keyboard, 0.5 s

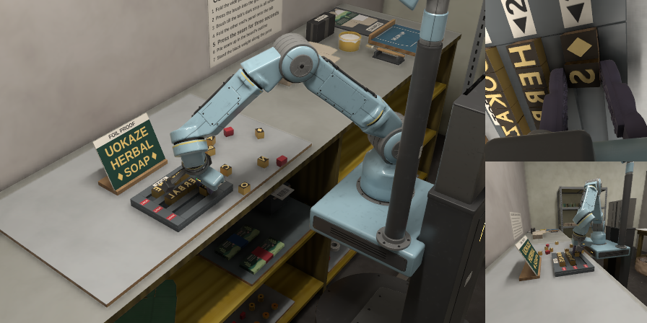R -114 1004 1327, 10 93 35, 78 15 -61, 28. Camera 1064, 0 57 82, 100 0 0

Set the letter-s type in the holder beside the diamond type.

> d1 f4 z10
